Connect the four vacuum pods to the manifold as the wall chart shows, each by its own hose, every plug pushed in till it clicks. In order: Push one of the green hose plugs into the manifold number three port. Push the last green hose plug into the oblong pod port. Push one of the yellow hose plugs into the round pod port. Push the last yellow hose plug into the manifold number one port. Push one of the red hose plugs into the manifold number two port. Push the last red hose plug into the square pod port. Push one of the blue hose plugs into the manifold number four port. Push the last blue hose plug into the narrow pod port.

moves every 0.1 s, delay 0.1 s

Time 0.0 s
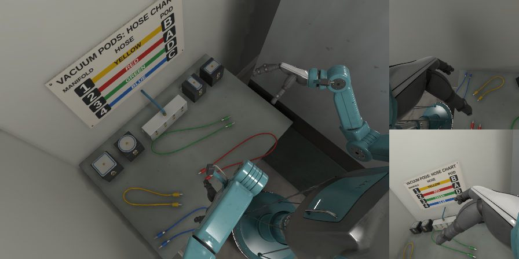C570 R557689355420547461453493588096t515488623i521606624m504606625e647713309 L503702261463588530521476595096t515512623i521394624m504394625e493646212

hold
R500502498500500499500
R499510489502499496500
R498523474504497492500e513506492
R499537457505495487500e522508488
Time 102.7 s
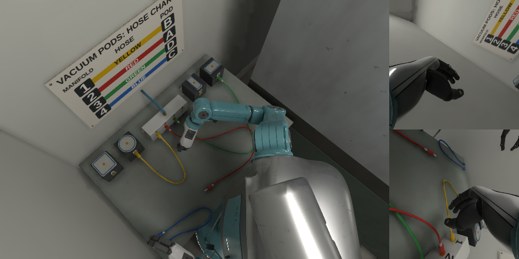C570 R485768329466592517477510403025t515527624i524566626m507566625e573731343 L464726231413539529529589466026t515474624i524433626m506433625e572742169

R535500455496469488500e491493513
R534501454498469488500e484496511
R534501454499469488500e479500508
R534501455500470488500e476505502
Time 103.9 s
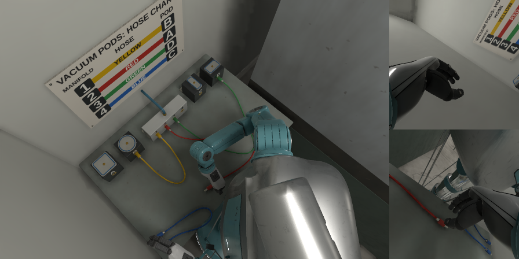C570 R518774286492600497558502419024t515527624i524566626m507566625e563734343 L464726231413539529529589466026t515474624i524433626m506433625e572742169

R499510499500500499500
R497520499500500497500
R495527498501500497500
R495529498501500497500
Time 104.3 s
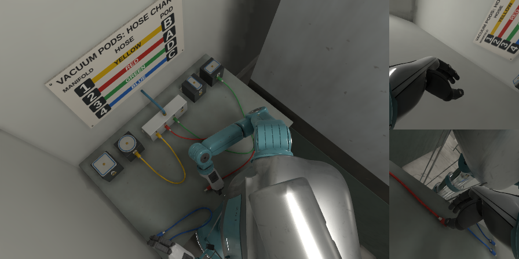C570 R517780286495600497558500419024t515527624i524566626m507566625e562734342 L464726231413539529529589466026t515474624i524433626m506433625e572742169

R498525499
R499519499
R500512499
R500507500t500503500i500495500m500497500
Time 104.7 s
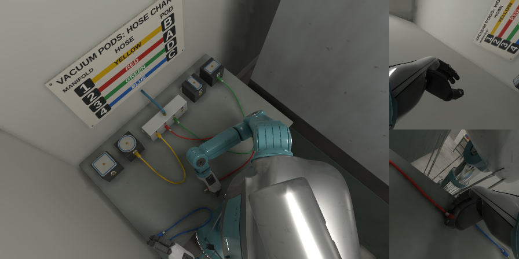C570 R516789285498600497558499419024t515527624i524566626m507566625e560736340 L464726231413539529529589466026t515474624i524433626m506433625e572742169

Rt500505500i500493500m500495500
R500503501i500493500m500495500
Rt500505500i500491499m500495500
Rt500505500i499491499m500495500
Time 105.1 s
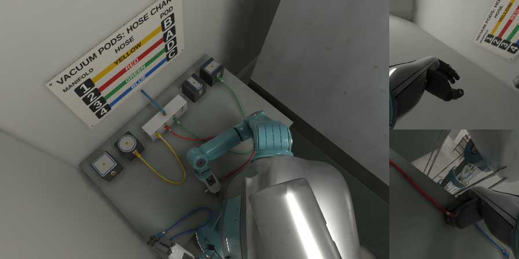C570 R517790284498600497558499419016t515531625i524563627m507562625e560736339 L464726230413539529529589466026t515474624i524433626m506433625e572742169

Rt500505500i499491499m500497500
Rt500499499i499492499m500500499
Rt500504498i499496498m500497498
Rt500510497i499495498m499495498
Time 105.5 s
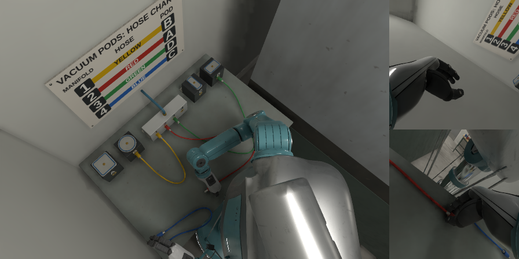C570 R517790285498600497558499419012t515532625i524556627m507560625e560736339 L464726230413539529529589466026t515474624i524433626m506433625e572742170

R499503503t501515496i498494497m499493498
Re503501497
R499502502i498492497
Rm500493497
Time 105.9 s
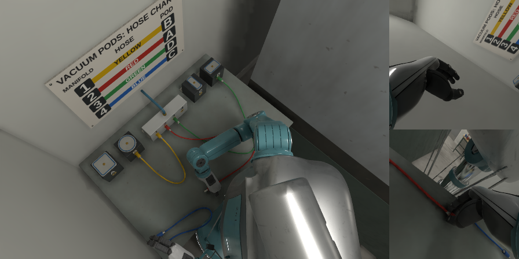C570 R517790285498600497558499419009t515534624i524557626m506560626e561737339 L464726231413539529529589466026t515474624i524433626m506433625e572742170

hold
R499501502
R499499502
R499495501500501501500
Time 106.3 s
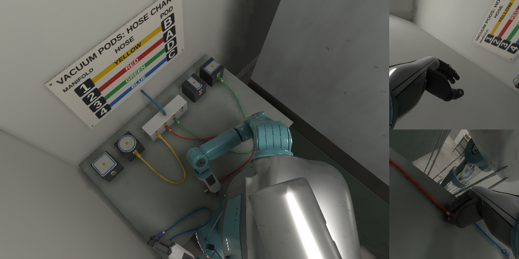C570 R516790285497600497558499419009t515534624i524556626m507559625e561737338 L464726231413539529529589466026t515474624i524433626m506433625e572742170

R499487500498505503500
R498482500496509507500
R496480501494514511500
R495479501493516513500
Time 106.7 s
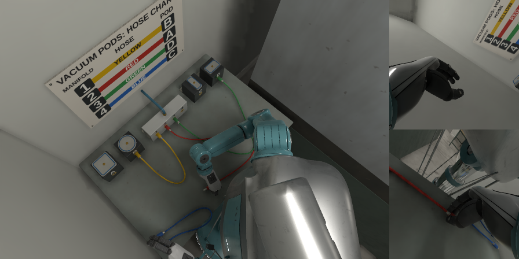C570 R515784285490599494550500413009t515534624i524556626m507559625e565735340 L464726231413539529529589466026t515474624i524433626m506433625e572742170

R496483501495514511500
R497488500497510508500
R498494500498505504500
hold
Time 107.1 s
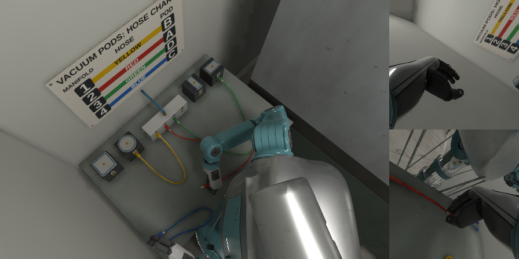C570 R513778285475596491534500406009t515534624i524556626m507559625e576730342 L464726231413539529529589466026t515474624i524433626m506433625e572742170

hold
hold
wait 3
R494499499500502501500
R487498499499505502500e497507493
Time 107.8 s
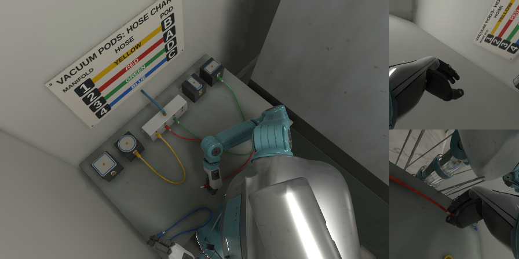C570 R513778285474596490533499406009t515534624i524556626m507559625e577730342 L464726231413539529529589466026t515474624i524433626m506433625e572742170

R477497498499508502500e493511489
R469497498499511503500
R462496498499513504500
R460495498499514505500
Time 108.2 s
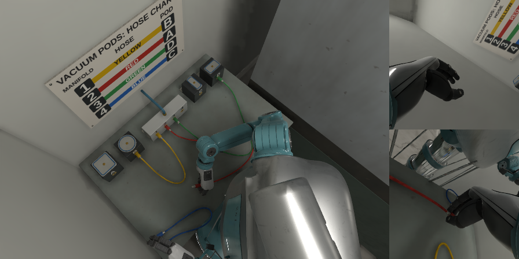C570 R502776285469595493521499402009t515534624i524556626m507559625e574734338 L464726231413539529529589466026t515474624i524433626m506433625e572742170

R460495497499514505500e483514482
R460495497499514505500e482514480
R459495497500514505500e481513481
R459495497500514505500e479512481
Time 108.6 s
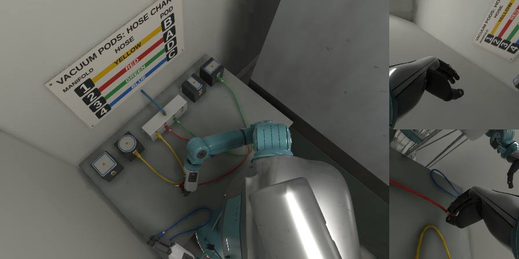C570 R484774284462593499500499400009t515534624i524556626m507559625e566740331 L464726231413539529529589466026t515474624i524433626m506433625e572742170

R459496497500514505500e479511480
R460498497500514504500e477509479
R460499497500514502500e475508478
R459501497500514501500e473507477
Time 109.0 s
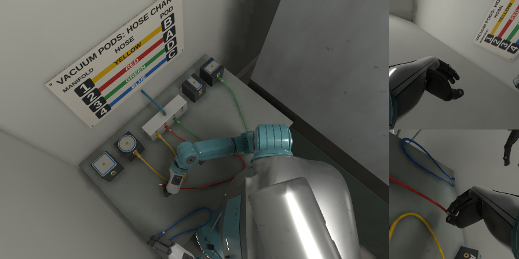C570 R467773283458590507480498402009t515534624i524556626m507559625e557744323 L464726231413539529529589466026t515474624i524433626m506433625e572742169

R459503497500514501500e472504481
R459503497500514501500e471500492
R459503498500514501500e469496499
R458503498500514501500e469496496
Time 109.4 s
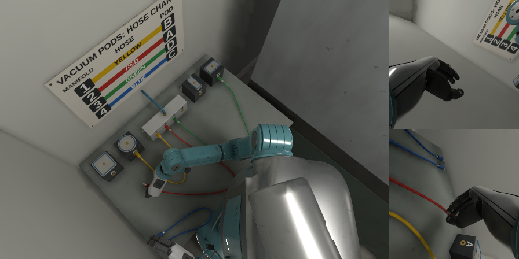C570 R449774282459590515460498408009t515534624i524556626m507559625e544746316 L464726231413539529529589466026t515474624i524433626m506433625e572742169

R458503497500514502500e468495494
R460504497499514501500e468493497
R463505501499512500500e469489503
R467507506499509500500e471487507
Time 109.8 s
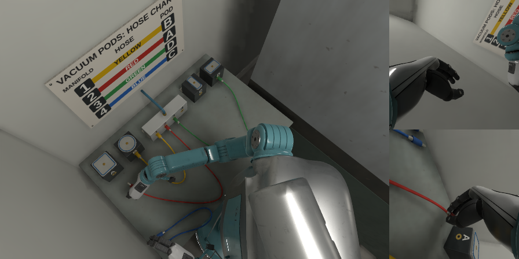C570 R432776281463590523443497418009t515534624i524556626m507559625e530743314 L464726231413539529529589466026t515474624i524433626m506433625e572742169

R473510511498505499500e477489508
R480511514497502498500
R486509512
R491506509
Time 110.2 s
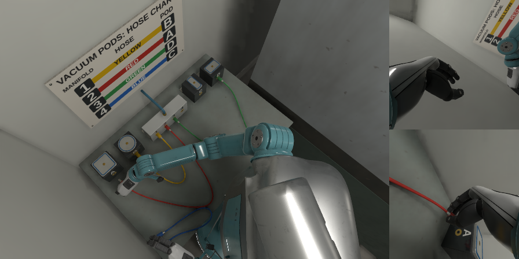C570 R421780286466591523437496422009t515534624i524556626m507559625e519739317 L464726231413540529529589466026t515474624i524433626m506433625e572743169

R496503505499500500500
hold
hold
hold
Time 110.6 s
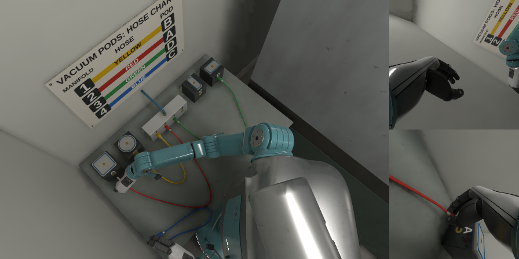C570 R420781288466592522437495422009t515534624i524556626m507559625e517737318 L464726231413539529529589466026t515474624i524433626m506433625e572743169

R499500501497502496500
R496500502493503491500
R493499504489505488500
R493500506487506486500
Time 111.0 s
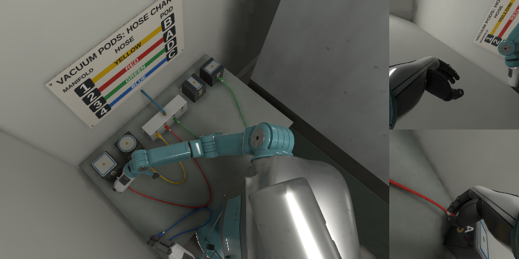C570 R419781288475595516435496425009t515534624i524556626m507559625e515736317 L464726231413539529529589466026t515474624i524433626m506433625e572743169

R493500506488505488500
R493500506492503492500
R494500506496502496500
R494499505
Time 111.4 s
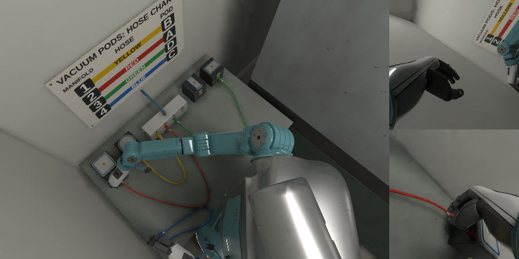C570 R416781290490599503429495430009t515534624i524556626m507559625e507731317 L464726231413539529529589466026t515474624i524433626m506433625e572742169

R494499505
R495500505
R496500504
R496500504
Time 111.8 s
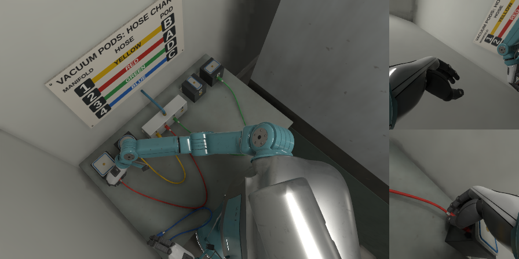C570 R414781292490600502429495430009t515534624i524556626m507559625e505729317 L464726231413539529529589466026t515474624i524433626m506433625e572743169

hold
hold
R499500502
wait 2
R499499503500498500500t502521492i498489495m499489495
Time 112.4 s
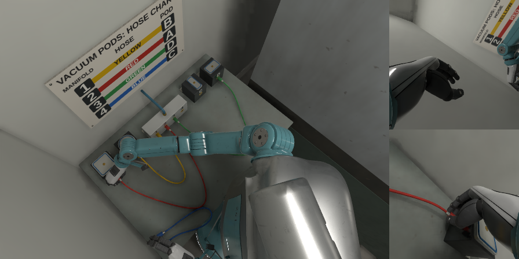C570 R414781293490600503429495430009t515534624i524556626m507559625e504729317 L464726231413539529529589466026t515474624i524433626m506433625e572743169

R498498504500495500500t504531486i497484493m499484492
R497498506501495500500t504533485i496483493
R495498507501496501500m498484492
R494499508
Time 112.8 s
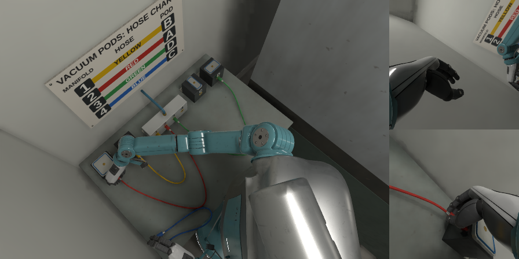C570 R413781294491600502433495426007t516535624i524556626m509559625e503727317 L464726231413539529529589466026t515474624i524433626m506433625e572743169

R494499508t504533485i497482492m497483492
R494499510
R493499511
R494500511
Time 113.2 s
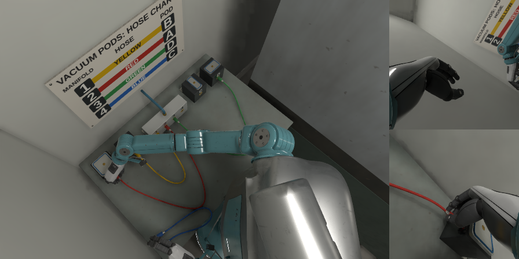C570 R412780295490600501435495425007t518535624i528556626m506559626e501725318 L464726230413539529529589466026t515474624i524433626m506433625e572742169

R494501511
R495501511
R495501511
R496501509
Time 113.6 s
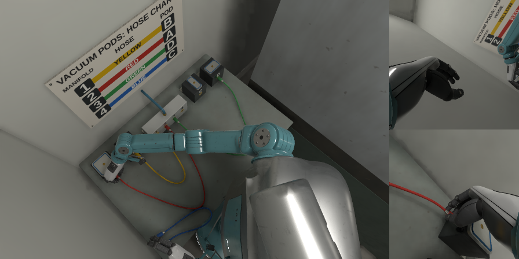C570 R412780296490600501435495424007t520536624i529556626m506559626e500725318 L464726230413539529529589466026t515474624i524433626m506433625e572742169

R495501508
R496501507
hold
hold
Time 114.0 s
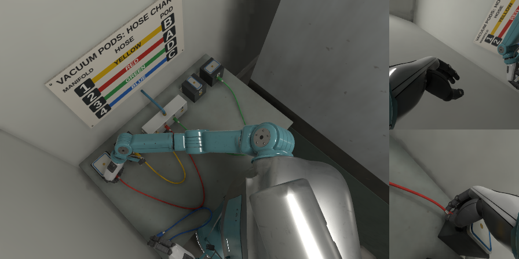C570 R411780296490600501435495425007t520536624i529556626m506559626e499724318 L464726230413539529529589466026t515474624i524433626m506433625e572742169

hold
R498501504
R501502500
R502502498
R503502497i492483493m499482491
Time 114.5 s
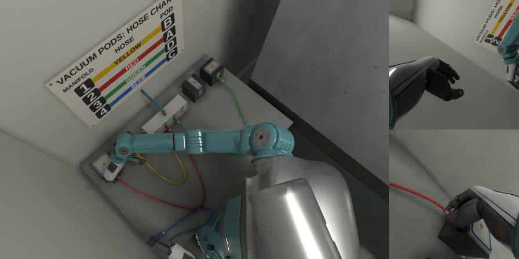C570 R411780296490599502434495425007t519536624i529556626m506559626e500725318 L464726230413539529529589466026t515474624i524433626m506433625e572743169

R502502498500500499500t499523490i493487495m500488494
R501502499t498506497i496500498m501499497
Rt498493500i498508500m503507500
R500501500t498492500i499511500m501509500
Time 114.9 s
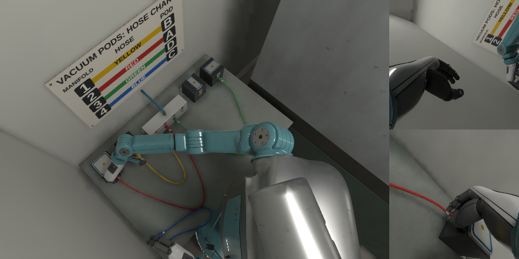C570 R412780295490599502434495425008t517535624i526557626m505559625e501725318 L464726231413539529529589466026t515474624i524433626m506433625e572743169

R499498500t498491501i500511500m501508501
R500493499t499495500i499505499m501504500
R502488498502500502500t500499500i499501500m501500500
R504485497505500505500
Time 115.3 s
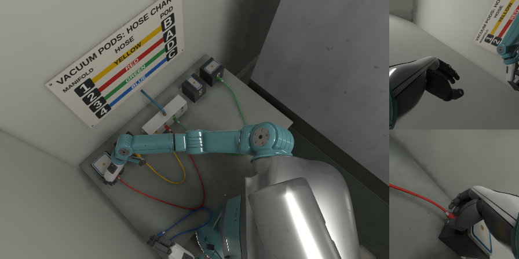C570 R412780295490599502434495425027t515526624i525568625m506568625e501725318 L464726231413539529529589466026t515474624i524433626m506433625e572743169

R506484494510500510500m500499500
R509485491515500515500i500499500
R511486489518500518500
R511487489518500519500
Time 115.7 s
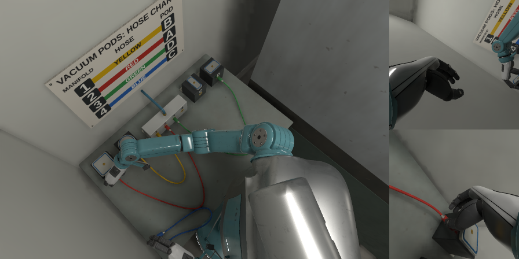C570 R414773293477596516435497424025t515527624i524567626m507567625e508731320 L464726231413539529529589466026t515474624i524433626m506433625e572743169

R509490491514499516500
R506493494510499511500
R502497497505500505500
hold
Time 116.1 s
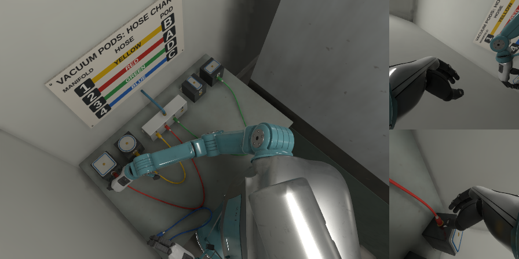C570 R417768290456583535436498424025t515527624i524567626m506567625e517737319 L464726231413539529529589466026t515474624i524433626m506433625e572743169

R500500500500500500500
hold
hold
hold
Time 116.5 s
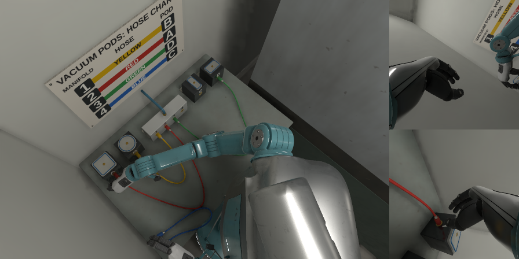C570 R417768290455582536436498424025t515527624i524567626m506567625e518737319 L464726231413539529529589466026t515474624i524433626m506433625e572743169

hold
R500501501
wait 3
R506501495500496500500
R513501489500490499500
R524502480499482499500
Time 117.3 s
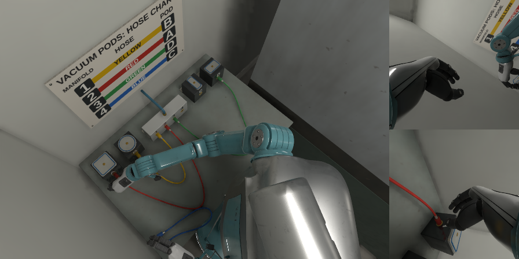C570 R418768289454582535437498422025t515527624i524567626m506567625e518737320 L464726231413539529529589466026t515474624i524433626m506433625e572743169

R532502472498476499500
R538502467498471498500e511497520
R540502465498469497500
R541503464499468497500
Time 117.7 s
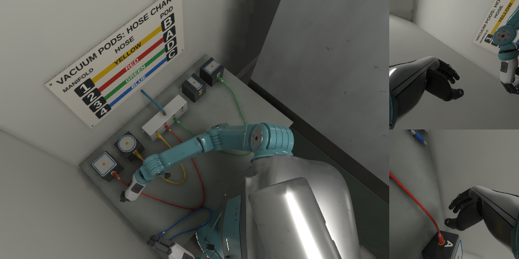C570 R430769278447583518465498406025t515527624i524567626m506567625e523737327 L464726231413539529529589466026t515474624i524433626m506433625e572742169

R541503464499468497500
R540502464499467497500
R540502464499468497500
R539503464499470497500
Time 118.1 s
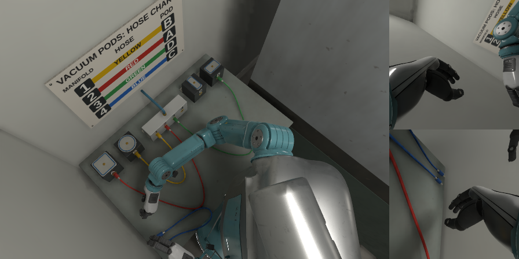C570 R447770262448585492511498401025t515527624i524567626m506567625e522734333 L464726231413539529529589466026t515474624i524433626m506433625e572742169

R537506465499473497500
R533509468500479498500
R528513473500487499500
R520512480500494499500
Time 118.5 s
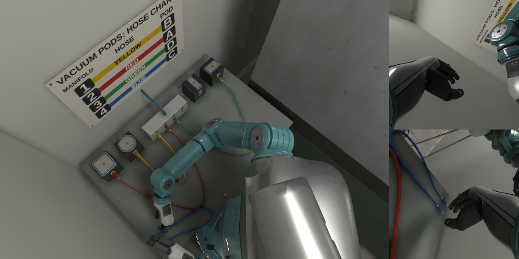C570 R463773246458587474547496412025t515527624i524567626m506567625e519734329 L464726231413539529529589466026t515474624i524433626m506433625e572742169

R513509488
R506504494
hold
R500500500
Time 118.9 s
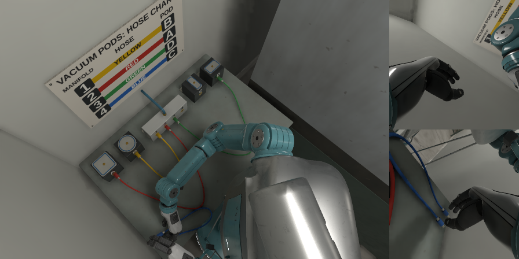C570 R469776240460587472552496414025t515527624i524567626m506567625e520736326 L464726231413539529529589466026t515474624i524433626m506433625e572742169

hold
hold
R496504498504500494500
R491508495509499488500
R485511491513499482500
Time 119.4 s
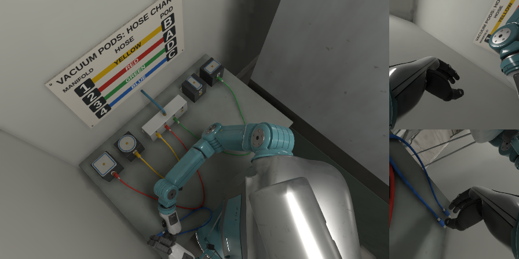C570 R469778240465590475551496414025t515527624i524567626m506567625e519736325 L464726231413539529529589466026t515474624i524433626m506433625e572742169

R483514490516499479500
R485515490515499480500
R488516492512500485500
R494517496507500492500
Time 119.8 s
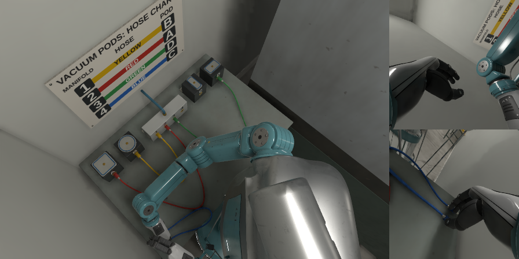C570 R463784237492600494552499415025t515527624i524567626m506567625e504730308 L464726231413539529529589466026t515474624i524433626m506433625e572742170

R498517500503500497500
R499513501
R500508500t500502500i500497500m500497500
Rt500505500i500494500m500496501
